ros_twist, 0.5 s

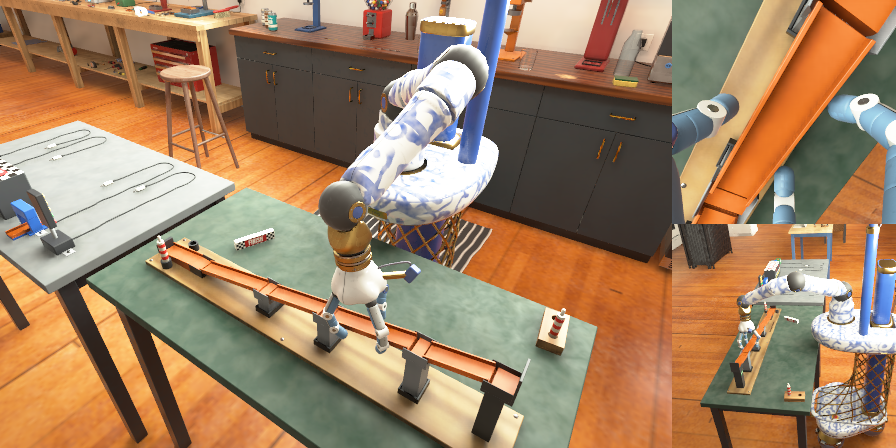R 567 224 913, -3 20 -98, 100 2 -2, 74, tips 0 -46 147, 39 23 147, -38 23 146. Base. Camera 1011 475 1495, -67 -48 -57, -58 81 0

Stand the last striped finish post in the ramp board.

twist: {linear: {x: -0.016, y: 0.016, z: 0.067}, angular: {x: -0.01, y: 0.00, z: 0.06}}
gripper: {position: 0.076}
thumb: {thumb_x: 0.000, thumb_y: 0.000, thumb_z: 0.000}
index: {index_x: 0.002, index_y: 0.000, index_z: 0.001}
middle: {middle_x: -0.002, middle_y: 0.000, middle_z: 0.002}
cmd_vel: {linear: {x: 0.000, y: 0.000}, angular: {z: 0.000}}
